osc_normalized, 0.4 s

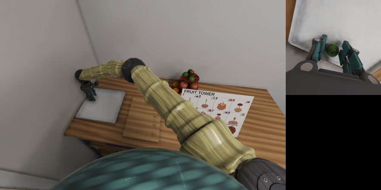R 850 257 37, 0 0 -100, -99 12 0, 46. Base. Head -13 50. Camera 126 -17 821, 63 -14 -76, -22 -98 0

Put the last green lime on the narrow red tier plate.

[-0.002, 0.003, -0.007, 0.000, 0.003, 0.001, 0.37, 0.000, 0.000, 0.000, 0.000, 0.000]
